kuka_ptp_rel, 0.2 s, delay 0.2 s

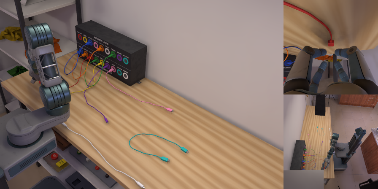R joints 13 -88 12 142 9 -20 -34, 389 371 64, 34 66 -67, -41 74 53, 41, tips 0 -31 158, 30 0 157, 0 30 157, -30 0 157. Torso joints 576. Base. Camera -324 -940 1026, 63 48 -62, 64 -77 5

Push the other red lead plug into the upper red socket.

PTP_REL {A1 -0.22, A2 0.08, A3 2.27, A4 -0.03, A5 0.34, A6 -2.20, A7 0.58}
GRIP(41.6)
SET_torso({t1 0.8})
